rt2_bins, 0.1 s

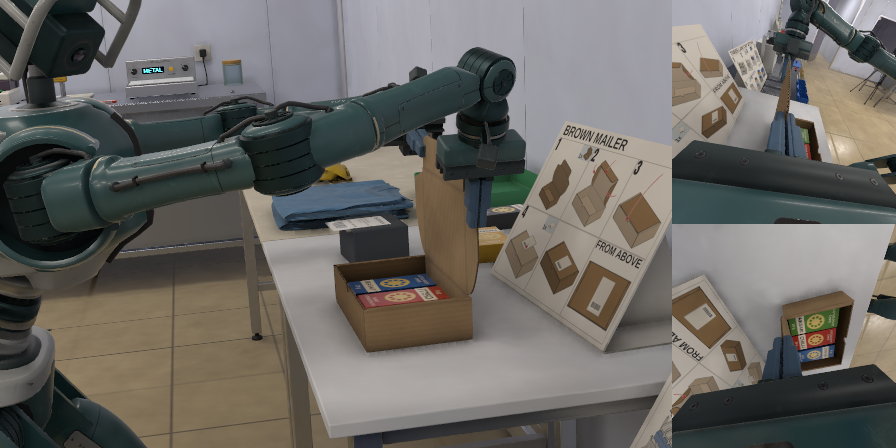R 612 -198 994, 0 28 -96, -100 1 0, 2. L 613 70 1052, -1 -97 -25, -100 0 3, 2. Base. Camera 213 -1439 1302, 16 96 -23, 98 -17 -7

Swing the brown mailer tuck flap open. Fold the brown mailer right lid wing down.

0 128 128 128 128 128 128 255 126 128 128 128 113 128 255 128 128 128
